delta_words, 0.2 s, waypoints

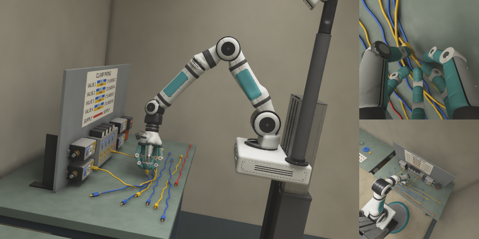R -65 514 1543, 2 95 -31, -7 31 95, 21, tips 0 -35 147, 23 -8 147, 9 6 147, -8 6 147, -23 -7 147. Base. Camera 565, 3 19 98, 99 -15 0

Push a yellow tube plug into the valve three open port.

R left 17 down 1 cw 2 close 14t500499500i500500500m495499498r503499499l500500500 B500500500
